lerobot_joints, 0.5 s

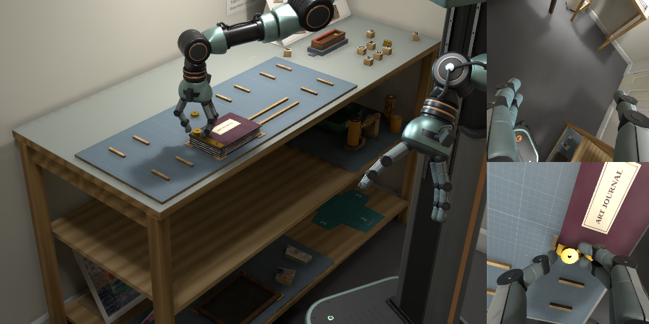R joints 14 12 68 11 -83 -140, 487 -330 62, 0 0 -100, -72 69 0, 29, tips 0 -23 146, 12 22 147, -12 22 146. L joints -40 70 138 7 -70 -143, 379 409 282, 55 31 -77, 80 -44 40, 126, tips 0 75 145, 12 -74 147, -12 -74 147. Torso joints 930. Base. Camera 1074 1240 1008, -36 -77 -53, -91 41 1
{"right_j1.pos": 14.4, "right_j2.pos": 11.6, "right_j3.pos": 68.4, "right_j4.pos": 11.3, "right_j5.pos": -83.1, "right_j6.pos": -140.5, "right_grip.pos": 23, "right_thumb_x.pos": 0.0, "right_thumb_y.pos": -23.3, "right_thumb_z.pos": 145.6, "right_index_x.pos": 11.5, "right_index_y.pos": 22.2, "right_index_z.pos": 146.6, "right_middle_x.pos": -11.5, "right_middle_y.pos": 22.4, "right_middle_z.pos": 146.2, "left_j1.pos": -40.1, "left_j2.pos": 70.4, "left_j3.pos": 138.3, "left_j4.pos": 7.0, "left_j5.pos": -70.2, "left_j6.pos": -143.2, "left_grip.pos": 100, "left_thumb_x.pos": 0.0, "left_thumb_y.pos": 75.1, "left_thumb_z.pos": 145.4, "left_index_x.pos": 11.5, "left_index_y.pos": -74.1, "left_index_z.pos": 146.5, "left_middle_x.pos": -11.5, "left_middle_y.pos": -74.1, "left_middle_z.pos": 146.5, "t1.pos": 930.4, "forward.pos": 0.0, "left.pos": 0.0, "turn_left.pos": 0.0}

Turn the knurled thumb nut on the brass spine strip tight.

{"right_j1.pos": 14.4, "right_j2.pos": 11.4, "right_j3.pos": 68.3, "right_j4.pos": 11.1, "right_j5.pos": -83.1, "right_j6.pos": -170.6, "right_grip.pos": 23, "right_thumb_x.pos": 0.0, "right_thumb_y.pos": -23.4, "right_thumb_z.pos": 145.5, "right_index_x.pos": 11.5, "right_index_y.pos": 22.3, "right_index_z.pos": 146.5, "right_middle_x.pos": -11.5, "right_middle_y.pos": 22.7, "right_middle_z.pos": 146.1, "left_j1.pos": -40.1, "left_j2.pos": 70.4, "left_j3.pos": 138.3, "left_j4.pos": 7.0, "left_j5.pos": -70.2, "left_j6.pos": -143.2, "left_grip.pos": 100, "left_thumb_x.pos": 0.0, "left_thumb_y.pos": 75.2, "left_thumb_z.pos": 145.4, "left_index_x.pos": 11.5, "left_index_y.pos": -74.1, "left_index_z.pos": 146.5, "left_middle_x.pos": -11.5, "left_middle_y.pos": -74.1, "left_middle_z.pos": 146.5, "t1.pos": 930.4, "forward.pos": 0.0, "left.pos": 0.0, "turn_left.pos": 0.0}
